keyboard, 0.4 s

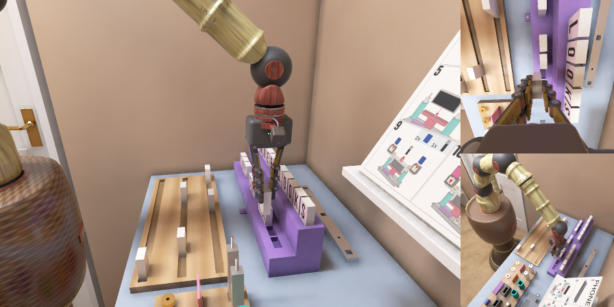R 76 333 581, -1 100 0, 99 1 13, 17. Base. Camera 1303, -1 38 93, 100 2 0

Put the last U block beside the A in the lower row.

> d12 f49 s1 x5
